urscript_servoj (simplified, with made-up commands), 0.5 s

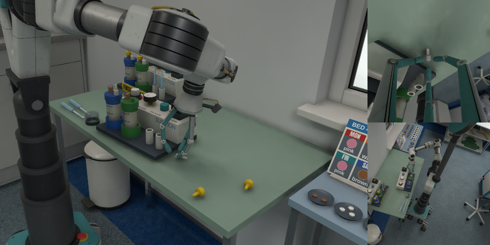R joints 85 80 -109 114 -90 70 13, 327 -318 830, -15 13 -98, -94 -34 10, 28, tips 0 -20 199, 18 11 200, -17 10 200. Torso joints 381. Base. Camera -241 -1096 1394, 55 72 -44, 80 -59 3
servoj([1.4807, 1.3903, -1.9035, 1.9837, -1.5760, 1.2284, 0.2275])
rq_move(214)
set_thumb([0.000, -0.020, 0.199])
set_index([0.018, 0.011, 0.200])
set_middle([-0.017, 0.010, 0.200])
set_torso([0.381])
set_base([0.000, 0.000, 0.0000])

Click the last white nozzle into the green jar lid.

servoj([1.4557, 1.3772, -1.9128, 1.9750, -1.5909, 1.1981, 0.2253])
set_thumb([0.000, -0.021, 0.199])
set_middle([-0.017, 0.010, 0.199])
set_base([0.000, 0.000, 0.0002])
